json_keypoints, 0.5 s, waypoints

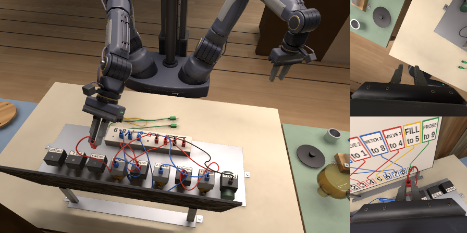R 688 -117 235, 70 -19 -69, -26 -96 0, 13. L 305 467 251, 0 -1 -100, 38 -92 0, 31. Base. Camera 1043 158 797, -65 -7 -75, -14 99 3
{"right": {"points": [603.9, -94.0, 317.2, 692.5, -101.0, 234.9, 683.9, -132.6, 234.9]}, "left": {"points": [305.0, 467.3, 370.9, 314.4, 443.2, 251.0, 294.8, 490.1, 250.8]}, "base": [0.0, 0.0, 0.000]}

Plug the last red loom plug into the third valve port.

{"right": {"points": [588.2, -132.9, 207.3, 672.8, -145.1, 122.5, 667.5, -164.4, 122.4]}, "left": {"points": [305.2, 467.4, 370.8, 314.6, 443.3, 250.9, 295.0, 490.2, 250.7]}, "base": [0.0, 0.1, 0.000]}
